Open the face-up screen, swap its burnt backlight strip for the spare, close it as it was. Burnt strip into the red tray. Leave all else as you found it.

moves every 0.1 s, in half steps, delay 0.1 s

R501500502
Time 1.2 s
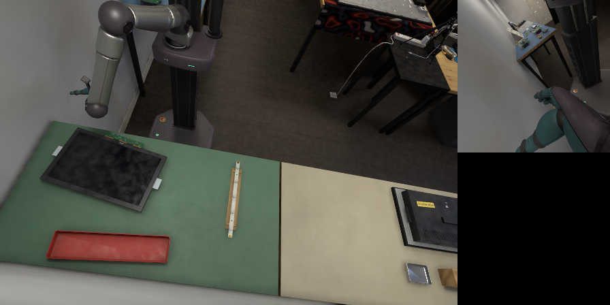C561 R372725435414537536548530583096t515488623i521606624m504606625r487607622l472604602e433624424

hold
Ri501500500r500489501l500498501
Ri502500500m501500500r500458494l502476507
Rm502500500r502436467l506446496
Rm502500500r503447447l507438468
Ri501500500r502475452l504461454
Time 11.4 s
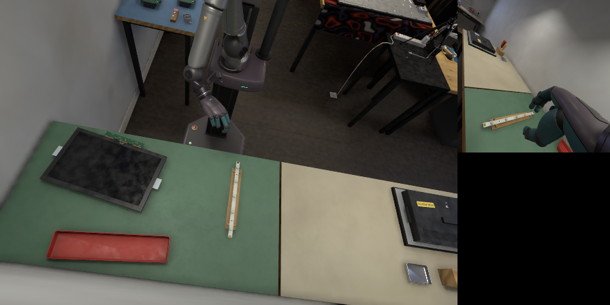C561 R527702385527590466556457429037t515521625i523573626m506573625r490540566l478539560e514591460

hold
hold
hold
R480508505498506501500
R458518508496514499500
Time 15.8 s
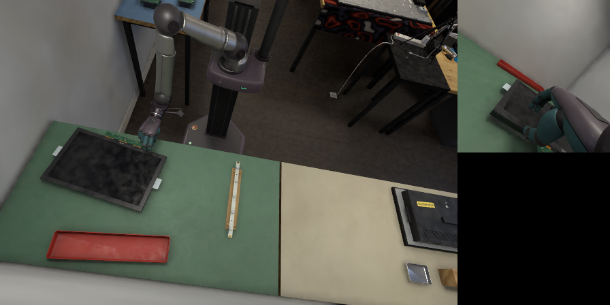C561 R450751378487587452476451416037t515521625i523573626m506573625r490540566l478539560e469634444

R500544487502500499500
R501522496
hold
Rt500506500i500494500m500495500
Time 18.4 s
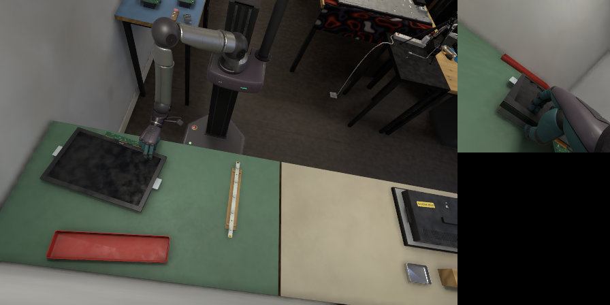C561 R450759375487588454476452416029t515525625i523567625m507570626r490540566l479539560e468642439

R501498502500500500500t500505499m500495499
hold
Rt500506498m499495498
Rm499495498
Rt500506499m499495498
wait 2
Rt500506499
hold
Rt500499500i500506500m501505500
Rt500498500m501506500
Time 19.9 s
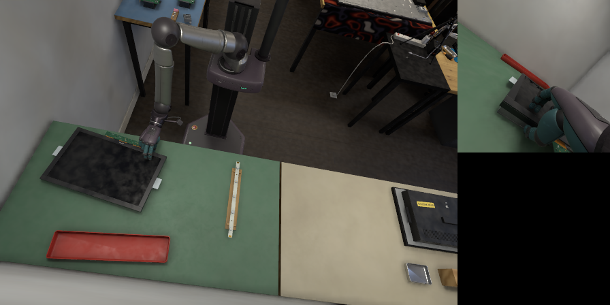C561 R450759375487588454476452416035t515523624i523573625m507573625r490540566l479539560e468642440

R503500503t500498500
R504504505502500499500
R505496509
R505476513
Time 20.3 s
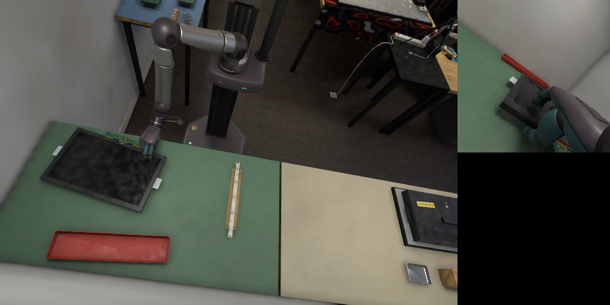C561 R450759375487588454476452415038t515520624i523573625m507573625r490540566l479539560e468642440

R496454525498500501500t500504500i500496500m500496500
R476440542491500503500
R451440561480500505500i500496500m500496500
R425450578473500507500t500503500i500496500m500496500
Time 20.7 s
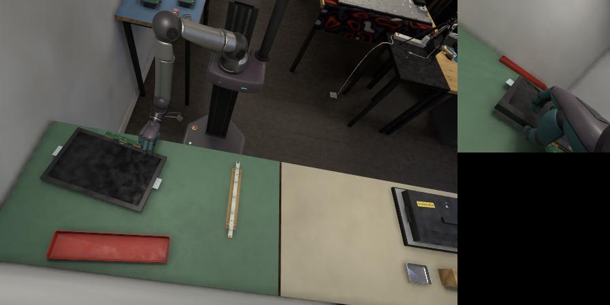C561 R448753379486587453476451416032t515523624i523569625m507570625r490540566l479539560e468637442

R408462589467500509500i500496500m500496500
R399470596463500510500m500496500
R401474593463500510500t500503500
R409478586465500510500
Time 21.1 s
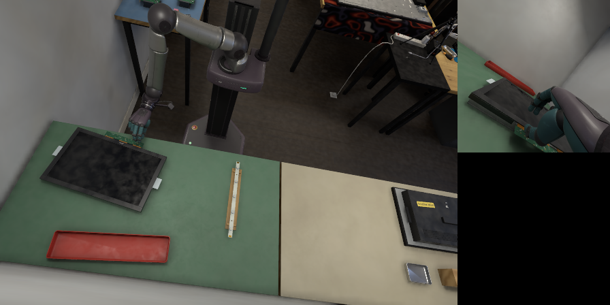C561 R435747391482577439479436426025t515525624i523565625m507565625r490540566l479539560e463638453

R422480575471498508500
R442484558477500506500i500499500m500499500
R459488541485500505500t501511497i499494498m499494498r500501498l500500498
R479494524491500503500t500502500i500499500m500499500r500501500l501500500
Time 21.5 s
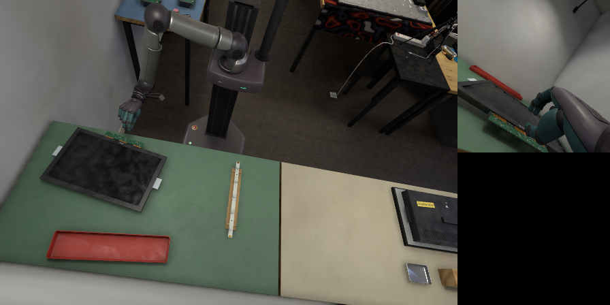C561 R422744401480566428482425436022t515528624i523565625m506564625r490540566l479539560e457645463

Rt501512497i500494499m500495498r500501498l500500499
Rt500497501i501502501m500502501r500500501l500500501
Rt499496502i501503501m500503501
hold
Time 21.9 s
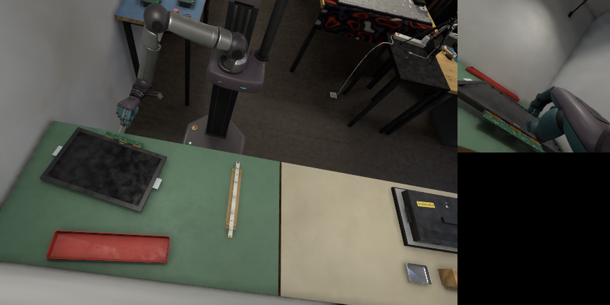C561 R420743403479564426483423438011t516535622i524561625m506561624r490541565l478539559e456647466

hold
R500514500492500503500t500499500
R498532501484500503500
R496558501473502507500
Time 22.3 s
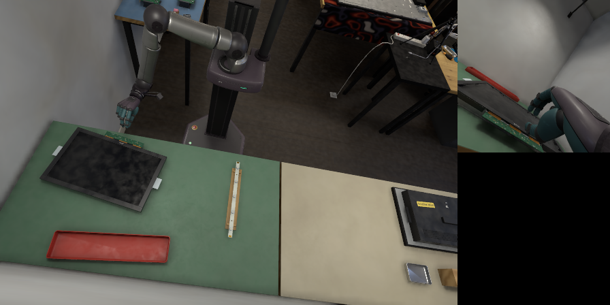C561 R420744403479563425483422439020t515529624i524565626m506564625r490540566l478539560e456648466

R494574500465502510500
R494576494461502511500
R492568484463500510500
R492550471472500510500
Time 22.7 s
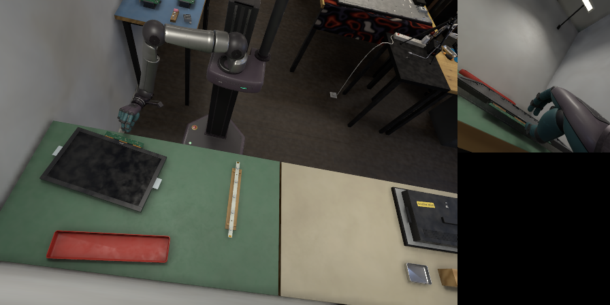C561 R419754402476548416486412454021t515529624i524565626m506565625r490540566l478539560e451666468

R490532459479500507500
R491518455e504550488
R490508457
R494502470
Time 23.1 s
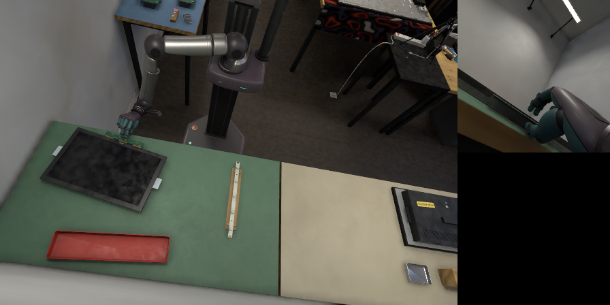C561 R417759396475538411490407464021t515529624i524565626m506565625r490540566l478539560e451681467

R496500482
hold
Rt500505500i500494500m500496500
hold
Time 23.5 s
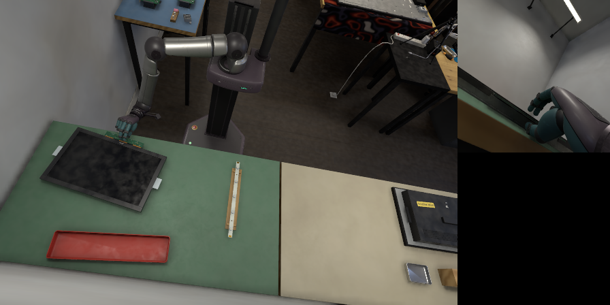C561 R416759393475538411490407464020t515529624i524565626m506564625r490540566l478539560e452683466

R503498501i500494500m500496500
Rt500504500i499494500m500496500
Rt500504500i500494500m500496500
Rt500504500i500494499m500495500
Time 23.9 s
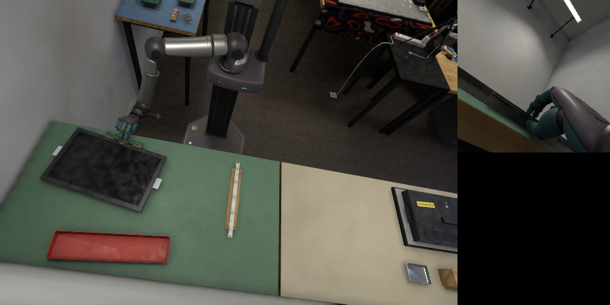C561 R416759393475538411490407464008t515535624i524557626m506559625r490540566l478539560e452683466

Rt500504500i500494499m500495500
Rt500499500m500495500
Rt500499500i499500500m500495500
Rt501512496i498495498m500496498
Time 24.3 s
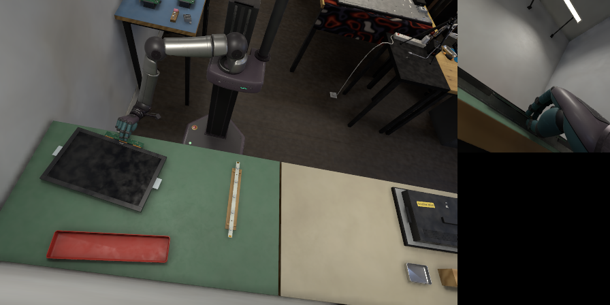C561 R416759393475538411490407464002t515536625i524553626m506553625r490540566l478539560e452683466

Rt504533485i496485493m499488492r500500498l501500498
Rt507548470i494476487m498480485r500500497
Rt509549464i492474484m497477483l501500497
Rt508549465i491474485m497476483r500500497l501500497
Rr500500497
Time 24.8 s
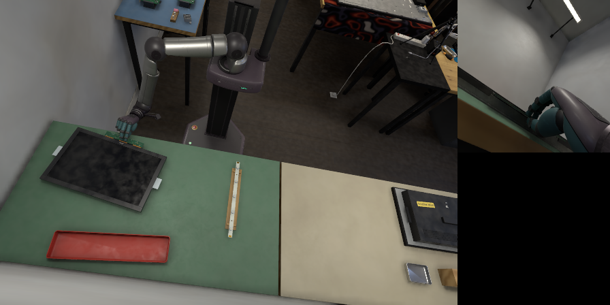C561 R416759393475537411490407464000t515539624i524551625m506552624r490540563l479539557e452683466

Rl500500498
Rr500500497l500500498
hold
Ri492474484r500501497l500501498
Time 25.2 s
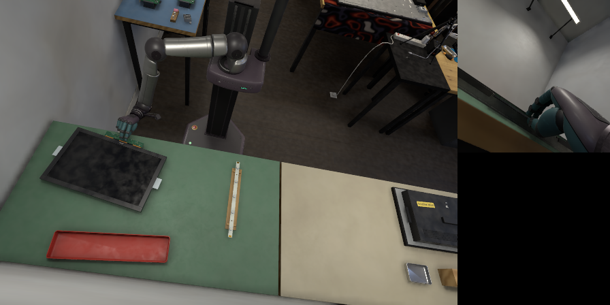C561 R416759393475536410490407465000t515540624i524551625m506552624r490540560l479539555e452684466

R501494502
R502476499
R501450496r499501498l500501498
R499416490
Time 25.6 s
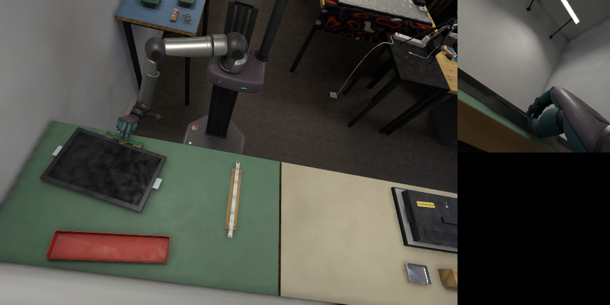C561 R416759393475536410490407465000t515540624i524551625m506552624r490541558l479540553e452683466

R495388480
R492366469
R490354459t509548465m498478485r500502499l500501500
R485350444504500499500e524370490
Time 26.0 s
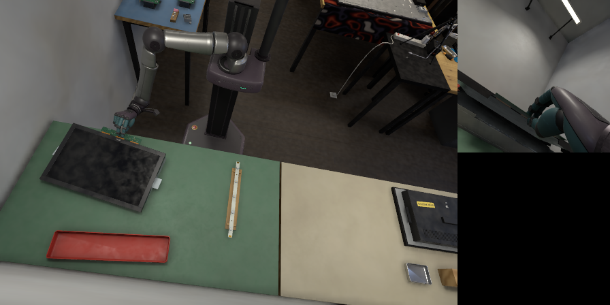C561 R415745391475537411490407464000t515540623i524550625m506551624r490542556l478541551e452669466

R482352430506500498500
R478356417514500497500
R474362405520500495500
R472370393529500492500
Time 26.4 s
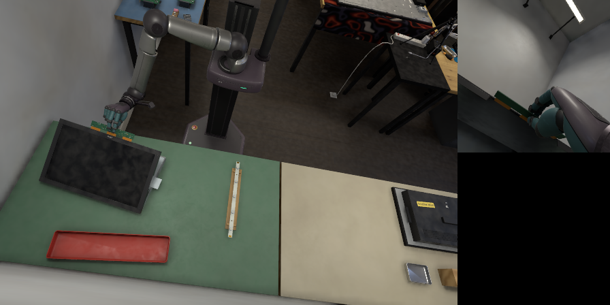C561 R413723383475540412489408462000t515542623i524551625m506552624r490543556l478542551e456650464

R469378384535502490500t508545467i492472483m498477483
R465390372540500488500
R464400364544500487500
R462412357546500486500t508544469i492471482m498475482
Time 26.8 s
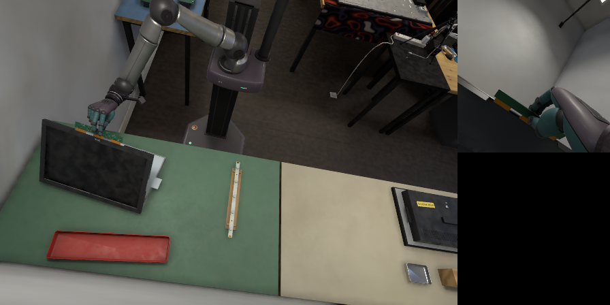C561 R408704367478555420485416447000t515543622i524552625m506552625r490543556l478542551e465632457

R462420357546502486500
R468412380539504491500
R479400414532504493500
R508390449520504497500
